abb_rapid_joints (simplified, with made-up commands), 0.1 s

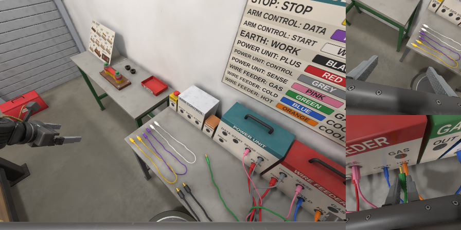R joints -49 19 48 122 -49 -48 80, 162 -582 140, 36 -35 -86, -70 -71 -1, 14. L joints 3 76 -4 127 -62 -16 91, 440 416 315, 51 -27 -82, -48 -88 0, 110. Torso joints 931. Base. Head 0 51. Camera 126 0 820, 62 0 -78, 0 -100 0
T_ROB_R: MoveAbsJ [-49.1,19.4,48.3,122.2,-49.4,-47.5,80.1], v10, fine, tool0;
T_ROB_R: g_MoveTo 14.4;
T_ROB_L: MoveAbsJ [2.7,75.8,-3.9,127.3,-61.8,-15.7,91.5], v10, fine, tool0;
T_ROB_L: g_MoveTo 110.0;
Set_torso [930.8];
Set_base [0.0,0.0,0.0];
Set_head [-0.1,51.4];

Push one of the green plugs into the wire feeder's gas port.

T_ROB_R: MoveAbsJ [-48.0,20.6,47.8,120.1,-48.5,-48.1,79.1], v100, fine, tool0;
T_ROB_R: g_MoveTo 0.0;
T_ROB_L: MoveAbsJ [2.5,75.9,-3.8,127.2,-61.7,-15.7,91.4], v10, fine, tool0;
